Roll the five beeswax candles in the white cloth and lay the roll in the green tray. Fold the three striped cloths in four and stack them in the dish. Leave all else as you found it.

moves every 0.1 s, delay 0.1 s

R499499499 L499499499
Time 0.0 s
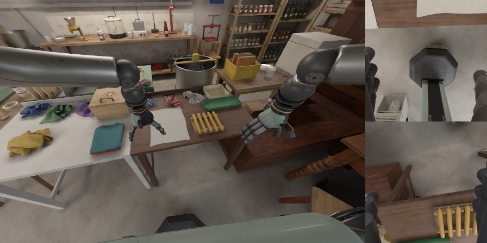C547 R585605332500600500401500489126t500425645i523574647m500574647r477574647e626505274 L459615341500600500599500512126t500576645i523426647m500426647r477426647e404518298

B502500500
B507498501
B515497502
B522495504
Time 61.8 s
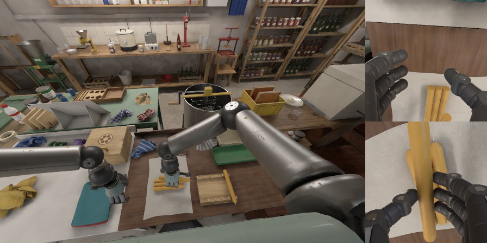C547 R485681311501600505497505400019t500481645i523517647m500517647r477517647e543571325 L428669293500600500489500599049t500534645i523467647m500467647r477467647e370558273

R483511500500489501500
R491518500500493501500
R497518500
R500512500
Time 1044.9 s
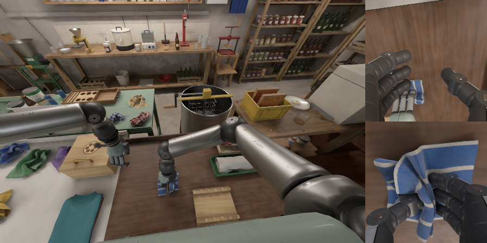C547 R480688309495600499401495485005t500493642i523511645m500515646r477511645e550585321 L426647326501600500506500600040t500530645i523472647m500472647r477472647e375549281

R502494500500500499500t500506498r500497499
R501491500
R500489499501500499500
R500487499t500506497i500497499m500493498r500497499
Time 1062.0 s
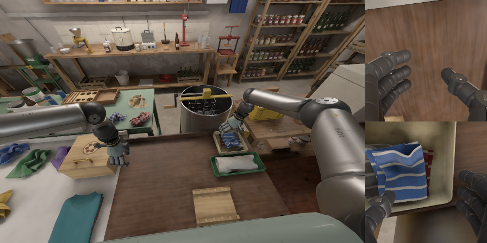C547 R579662381484599498402484488084t500448645i523550647m500550647r477550647e605559316 L426647326500600500506500600040t500530645i523472647m500472647r477472647e374549281

Re496498503
hold
hold
R500499499
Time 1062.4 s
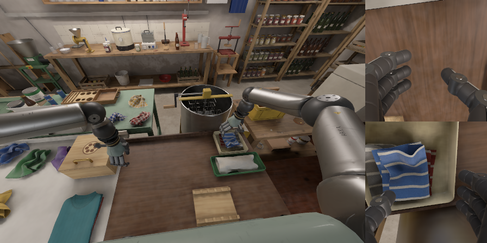C547 R579662381486599498402486488084t500448645i523550647m500550647r477550647e605558316 L426646326500600500506500600040t500530645i523472647m500472647r477472647e374549281

hold
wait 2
R500499498501502500500t500505500i500497500m500497500r500497500
R500498497501504501500t500509500i500493500m500493500r500494500
R502498495501507502500t500512500i500490500m500490500r500491500
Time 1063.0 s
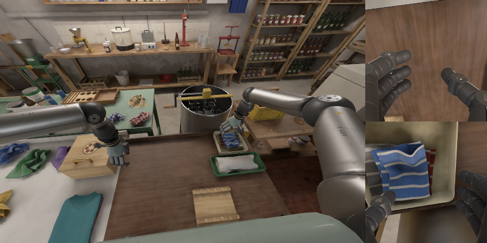C547 R579661381485599499402485491079t500451645i523548647m500548647r477548647e606558315 L426646326500600500506500600040t500530645i523472647m500472647r477472647e374549281

R502499494501510504500i500489500m500489500r500489500
R502499494502512505500t500500499i500499500m500499500r500500499
R503498493502514505500t500493500i500499500m500499500r500500499
R503498493502514505500t500496500i500498500m500498500r500498500
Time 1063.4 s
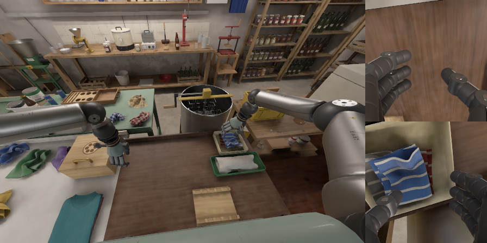C547 R580661379479598505403479509067t500457645i523541647m500541647r477542646e614559309 L426646326500600500506500600040t500530645i523472647m500472647r477472647e374549281

R502498493502514505500t500502500i500496500m500496500r500495500
R502498493502514505500i500496500
R502498493503514505500t500505500
R502499493503514505500t500505500
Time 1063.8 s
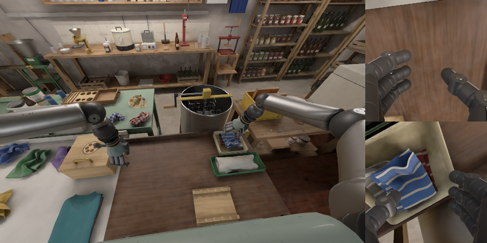C547 R581660377474596513408471528063t500457645i523538647m500538647r477538646e622561302 L426646326500600500506500600040t500530645i523472647m500472647r477472647e374549281

R502498493502514505500i500498500m500497500r500498500
R502498493502514506500t500509499i500495499m500495499r500495500
R502498494502514506500t500502500i500499500m500499500r500499500
R502498493502514505500i500501500m500501500r500501500
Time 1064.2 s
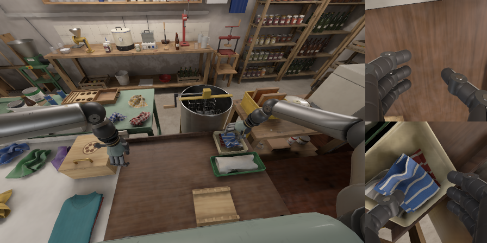C547 R582660375470593522419463546054t500463645i523535646m500534646r477535647e628563294 L426646326500600500506500600040t500530645i523472647m500472647r477472647e374549281

R502498493503514505500
R502498493502514505500
R502498493502514505500t500502500i500498500m500498500r500498500
R502499493503514505500t500505500i500495500m500495500r500495500
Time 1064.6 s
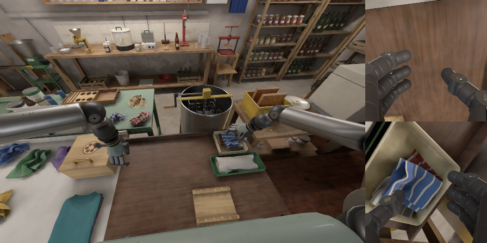C547 R583659373469590531434456561057t500462645i523537647m500536647r477537646e633563287 L426646326500600500506500600040t500530645i523472647m500472647r477472647e374549281

R502500493504514504500
R502501493506514504500t500501500i500499500m500499500r500499500
R502503493507513503500t500504500i500498500m500498500r500498500
R502503493506513503500t500502500
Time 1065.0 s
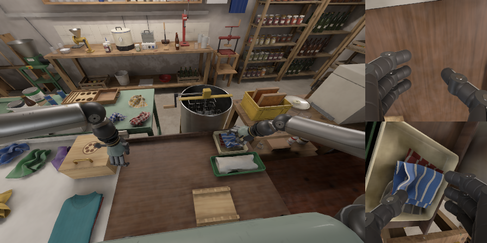C547 R584660370472585544450448569050t500466645i523533647m500533647r477533647e637564279 L426646326500600500506500600040t500530645i523472647m500472647r477472647e374549281

R502503493506513503500t500503500
R502503494507513503500t500507498i500496499m500496499r500496499
R502503493507513503500t500501500i500499500m500499500r500499500
R502502493507514503500t500499500r500499500e503500493
